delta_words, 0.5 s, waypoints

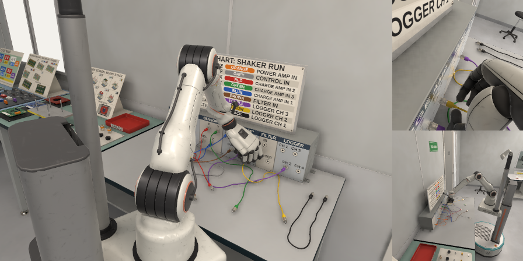R 250 651 1147, 10 94 33, 80 12 -59, 7, tips 24 46 155, 25 87 157, 9 62 105, -14 57 94, -30 55 84. Base. Camera 705, 1 41 91, 100 -3 0

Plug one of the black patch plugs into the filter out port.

R right 48 up 91 near 83 tipnear 6 cw 2 tipright 2 close 1t500500500i500499500m500500500r500500500l500500500 B500500500
